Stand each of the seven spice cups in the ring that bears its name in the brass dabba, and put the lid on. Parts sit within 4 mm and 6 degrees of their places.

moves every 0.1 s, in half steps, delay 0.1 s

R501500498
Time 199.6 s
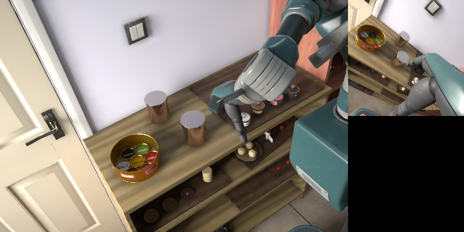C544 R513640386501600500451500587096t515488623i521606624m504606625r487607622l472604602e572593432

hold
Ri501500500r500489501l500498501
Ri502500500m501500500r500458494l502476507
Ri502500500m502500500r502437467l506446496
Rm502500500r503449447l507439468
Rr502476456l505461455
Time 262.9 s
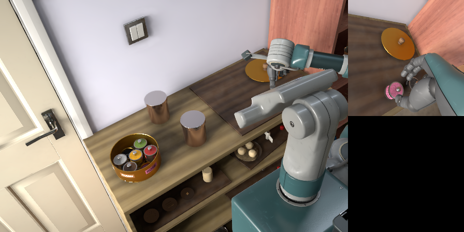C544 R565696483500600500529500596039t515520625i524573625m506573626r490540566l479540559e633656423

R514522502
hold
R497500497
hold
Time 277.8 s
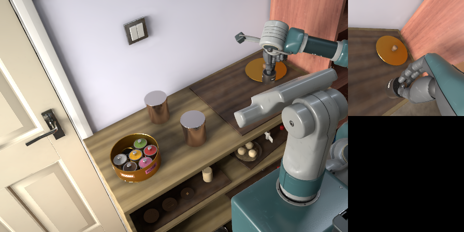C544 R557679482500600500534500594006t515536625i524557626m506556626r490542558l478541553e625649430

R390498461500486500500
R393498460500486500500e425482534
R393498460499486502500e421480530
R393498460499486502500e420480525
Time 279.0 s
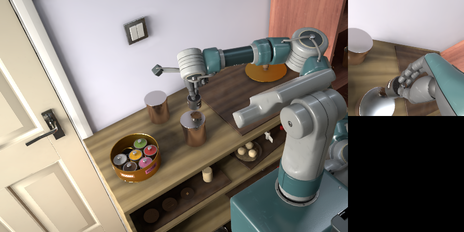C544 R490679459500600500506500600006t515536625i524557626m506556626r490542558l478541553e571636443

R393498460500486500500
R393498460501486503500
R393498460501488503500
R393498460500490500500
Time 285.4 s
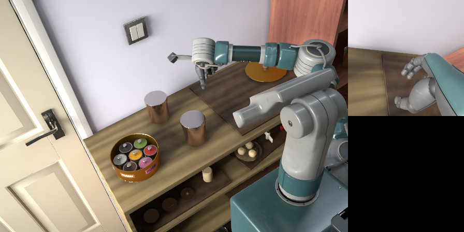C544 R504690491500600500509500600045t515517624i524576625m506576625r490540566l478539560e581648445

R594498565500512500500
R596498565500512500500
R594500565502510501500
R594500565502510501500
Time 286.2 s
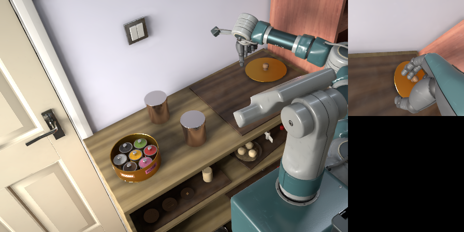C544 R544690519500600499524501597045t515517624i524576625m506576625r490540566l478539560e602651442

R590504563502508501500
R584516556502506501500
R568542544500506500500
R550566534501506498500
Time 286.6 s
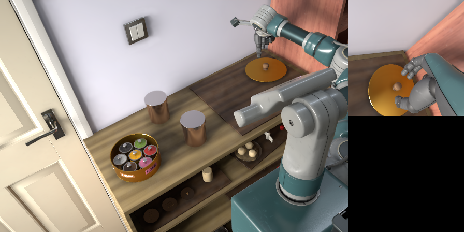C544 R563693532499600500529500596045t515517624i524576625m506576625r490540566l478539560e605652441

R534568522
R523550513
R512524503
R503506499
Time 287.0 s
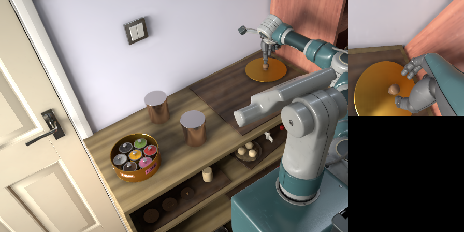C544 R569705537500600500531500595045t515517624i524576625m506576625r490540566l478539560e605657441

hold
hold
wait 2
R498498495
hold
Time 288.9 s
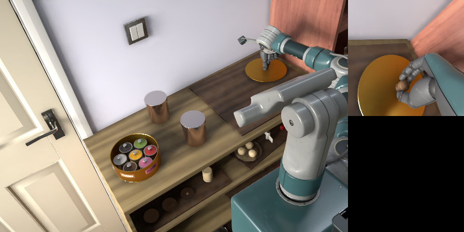C544 R569715536500600500531500595019t515528625i524562626m506563626r490540566l478539560e605661441

Rt501516495i498492497m500494497r500500498l501501498
Rt502524491i498487496m500488495r500500497
Rt503525490i498486495m500488494l501500497
Rt503525490i498485495m499487494r500500497l500500498
Rr500500497l500500498
R500492496m499487495r500500497l500500498
R500474496r500500497l501501498
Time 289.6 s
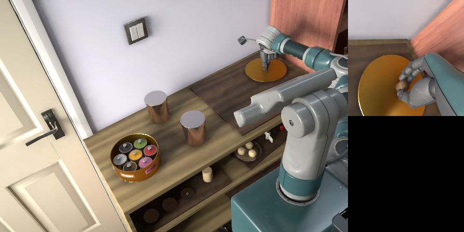C544 R569715536500600500531500595016t515531624i524561625m506562625r490540562l479540556e605661441

R494450493t502522492i497487496m500489496l500501498
R473430477502498501500t503525491i497486495m500487495r500501497l500501498
R451422458500496500500m500487494l500500498
R432432441500492500500l500501498
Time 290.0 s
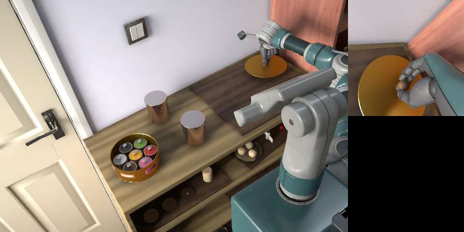C544 R567707535500600500531500595016t515531624i524562626m506562626r490540559l479541553e606658440

R420450431500488500500r499501499
R413464425500484500500
R411468425500482500500e489484504
R411468425497482501500r500502499l500500499e485480504
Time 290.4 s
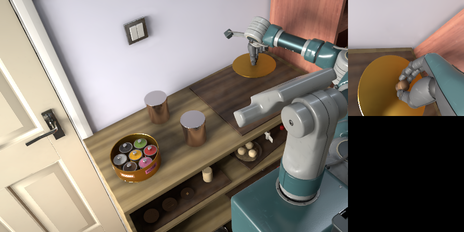C544 R551696522500600501523499597016t515531624i524561626m506562625r490541557l478542552e607654440

R411468425497480501500
R411468425500478500500
R411470425500476500500
R409470424500476500500
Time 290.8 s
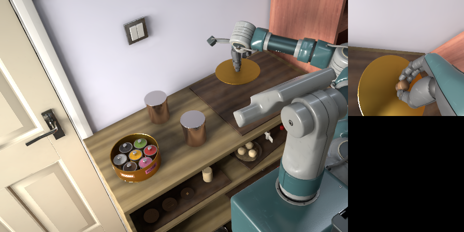C544 R533690507500600500509500600016t515531624i524561626m506562625r490543556l478542551e604651441

R411472425500476500500
R409476424499474502500
R409482424499474502500
R410488422500474500500
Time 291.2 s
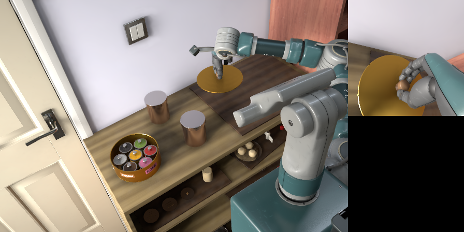C544 R514685491500600500491500600016t515531624i524561626m506562625r490543556l478542551e596648443

R410492422500474500500
R410496422500474500500
R410498422500476500500
R409498424500476500500
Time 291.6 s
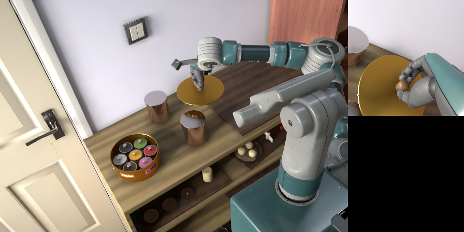C544 R496684476500600500473500596016t515531624i524561626m506562625r490543556l478542551e585647445

R409496424500478500500e430486499
R410496422500478500500
R410496422499480502500
R410498422499482502500
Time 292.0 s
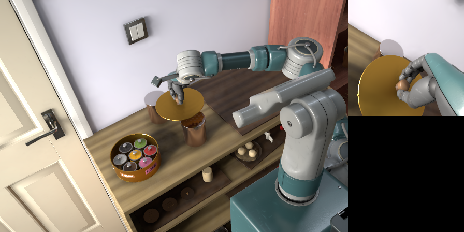C544 R477684460500600501458500591016t515531624i524561626m506562625r490543556l478542551e570645445

R409498424500482500500
R413504425500484500500
R420512431500488500500
R441522447500494500500
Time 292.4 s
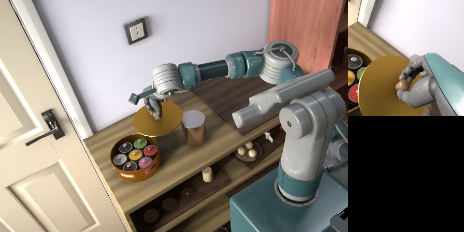C544 R458685445500600500446500584016t515531624i524561626m506562625r490543556l478542551e553644442

R461526465
R481518483
hold
hold
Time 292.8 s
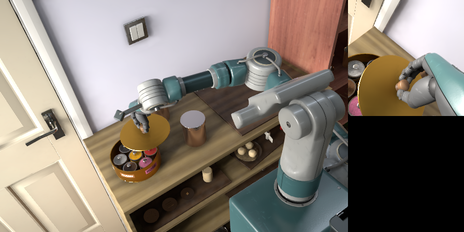C544 R449690437501600500444500583016t515531624i524561626m506562625r490543556l478542551e543645439

hold
hold
R485508484501498503500
R469520471503498503500
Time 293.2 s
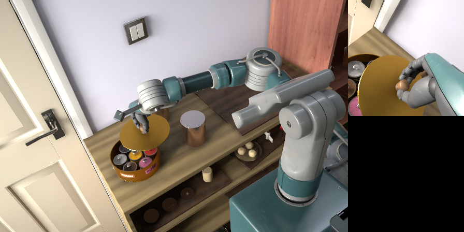C544 R449690437500600500444500583016t515531624i524561626m506562625r490543556l478542551e543646439

R454534457505500504500
R448540455
R461542465504500502500
R480536480
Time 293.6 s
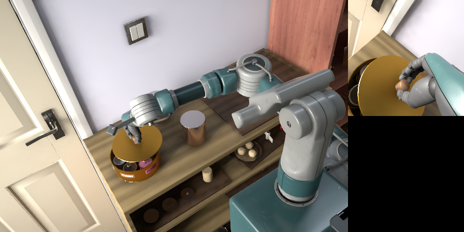C544 R440696430498600502444497583016t515531624i524561626m506562625r490543556l478542551e535649435

R494528493
R499520497
R501518498
R501520498
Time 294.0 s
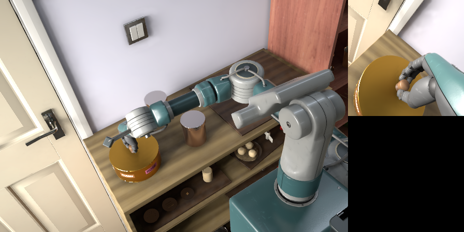C544 R437703428497600503444496583016t515530624i524561626m506562625r490543556l478542551e532652434

R501520498
hold
hold
R501510498
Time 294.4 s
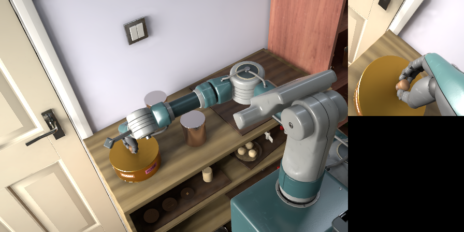C544 R437703428496600504444495583016t515531624i524561626m506562625r490543556l478542551e532652434

R501504498
R501500498
R502496496
R502494496
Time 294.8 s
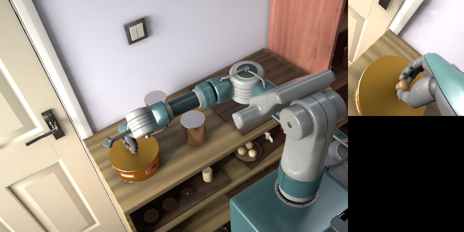C544 R437703428497600503444496583016t515530624i524561626m506562625r490543556l478542551e532652434

hold
hold
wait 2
R503494497
hold
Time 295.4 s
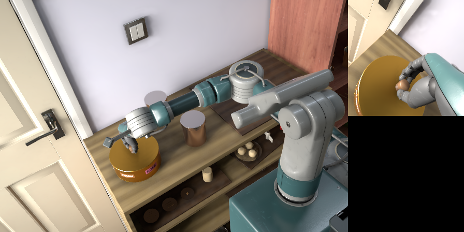C544 R437703428498600503444496583016t515531624i524561626m506562625r490543556l478542551e532652434

R503496499
hold
hold
R501490498
R501482498499500497500
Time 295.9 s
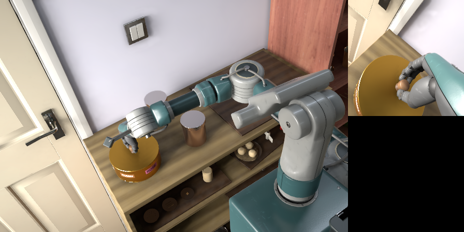C544 R438702428497600503444496582016t515531624i524561626m506562625r490543556l478542551e532651434

R502476496
R500476496501500498500
R500484496501500498500
hold
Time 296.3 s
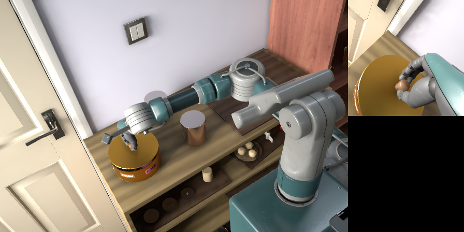C544 R438698428499600503444497583016t515530624i524561626m506562625r490543556l478542551e532649434

hold
hold
hold
R501498498
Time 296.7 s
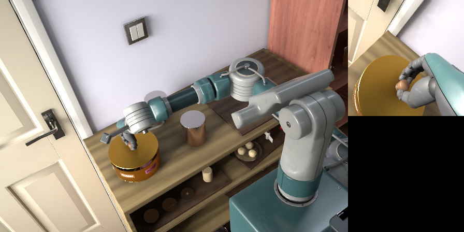C544 R438698428499600503444497583016t515530624i524561626m506562625r490543556l478542551e531649433

R501500498
hold
hold
hold
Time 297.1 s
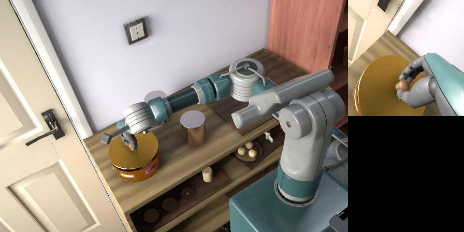C544 R438699428499600503444497583016t515530624i524561626m506562625r490543556l478542551e531649433

R498506499
R497514501497500501500
R497518501
R498514499
R499514497
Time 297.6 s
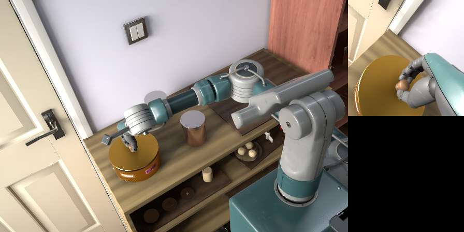C544 R437702428499600501444498583016t515530624i524561626m506562625r490543556l478542551e531651434

R500516496
R501520498
R501522498
R501522498
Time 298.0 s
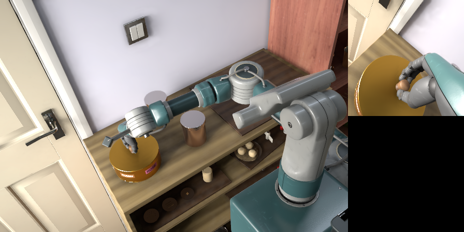C544 R437703428498600502444497583016t515530624i524561625m506562625r490543556l478542551e531652434

hold
hold
R501514498
R501506498
R501500498501500498500
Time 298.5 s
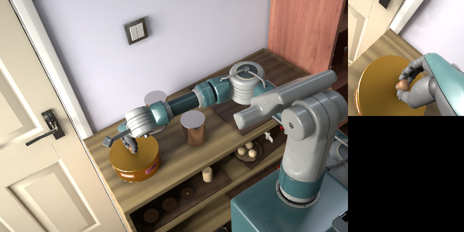C544 R437703428498600502444498583016t515530624i524561625m506561625r490543556l478542551e531652434

R501496498
hold
hold
R501496498
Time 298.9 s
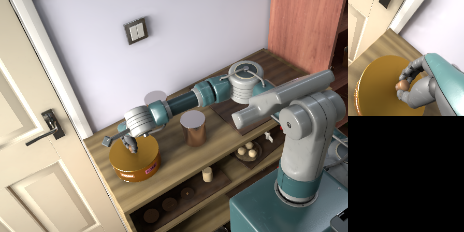C544 R437703428499600502444498583016t515530624i524561625m506561625r490543556l478542551e531651434

R501494498
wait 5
R502494496
hold
hold
R499496497
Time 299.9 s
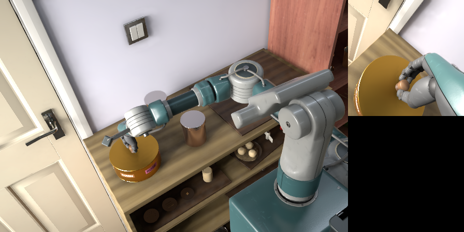C544 R437702428499600502444498583016t515530624i524561626m506562625r490543556l478542551e531651434

R499494497
R499482497
R501470498
R501472498
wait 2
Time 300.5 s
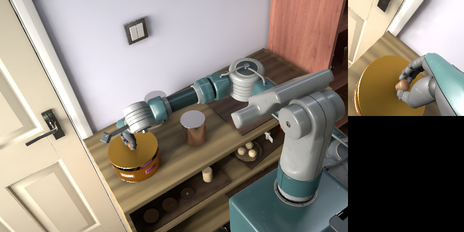C544 R437698428499600502444498583016t515530624i524561626m506562625r490543556l478542551e531649433

hold
hold
hold
R502500496
hold
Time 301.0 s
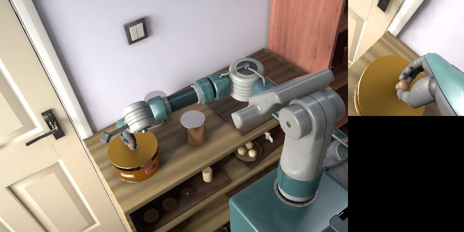C544 R437699428499600502444498583016t515530624i524561626m506562625r490543556l478542551e531649433

hold
hold
R499506497e494516499
R499514497e496518500
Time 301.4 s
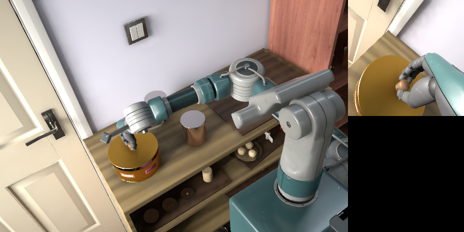C544 R437699428499600502444498583016t515530624i524561626m506562625r490543556l478542551e531649433

R499518497
R501514498
R501514498
R501514498
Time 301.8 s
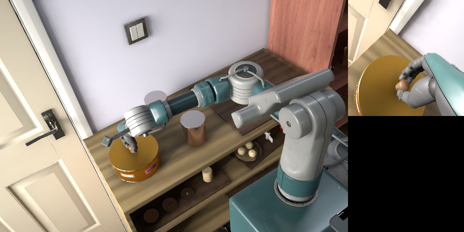C544 R437702428499600502444498583016t515530624i524561626m506562625r490543556l478542551e531652434

R499516497
R499520497
R499522497
hold
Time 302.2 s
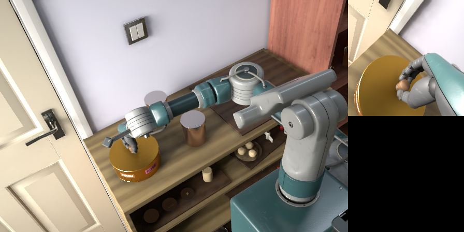C544 R437703428498600502444497583016t515530624i524561625m506562625r490543556l478542551e531653434

hold
R501512498
R502506496
R502502496
R502498496
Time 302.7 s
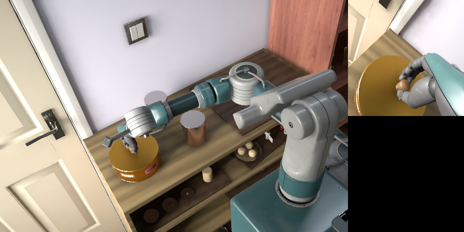C544 R437703428498600502444498583016t515530624i524561625m506561625r490543556l478542551e531653434

hold
hold
Rt501513496i499493498m500494498
R499502497t500499500i500499500m500499500
Ri500501500m500501500
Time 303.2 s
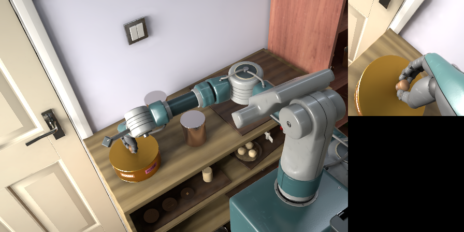C544 R437703428499600502444498583018t515529624i524561626m506562625r490543556l478542551e531652434

R499500497t500499500i500502500m500502500
R502498496t500499500i500502500m500502500
R501492498t500498500i500503500m500503500
R501478498t500492500i499509500m500509500r500498503l500499503
R499460497t500488500i499514500m500514500r500497504
R505442494t500485500i500517500m500516500r500498507l501498506
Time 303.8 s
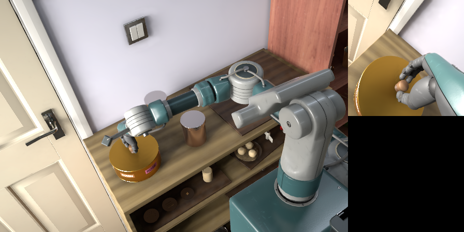C544 R437701428499600502444498583026t515525625i524566626m506567625r490543556l478541551e531651434

R513432486r500500504l501499503
R528442471r500500503
R544458456r500500502l500500502
R557474447r500500502
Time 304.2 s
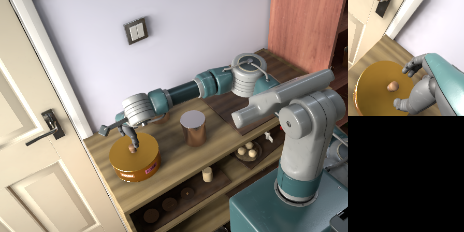C544 R440689426499600502444498583057t515511625i524583626m506583625r490541562l478540556e533644434

R561482444r500500502
R550488452r500500502l500500502
R535492466
R519498482l501500501
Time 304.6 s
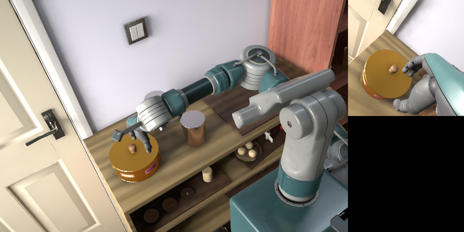C544 R451685415498600502444497583058t515510625i524583626m506583625r490541565l478540558e538641435

R506500492
hold
hold
hold
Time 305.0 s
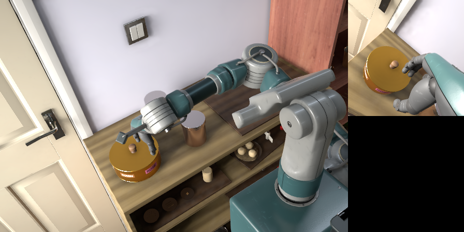C544 R454684413499600502444498583058t515510625i524583626m506583625r490541566l479540559e539640436

hold
hold
hold
hold
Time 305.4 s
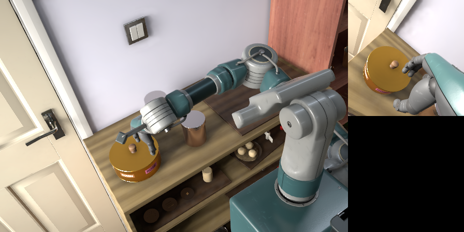C544 R454684413499600502444498583058t515510625i524583626m506583625r490541566l479540559e539640436

hold
hold
hold
hold
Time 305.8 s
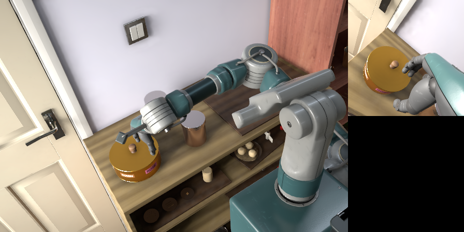C544 R454684413499600502444498583058t515510625i524583626m506583625r490541566l479540559e539640436

done
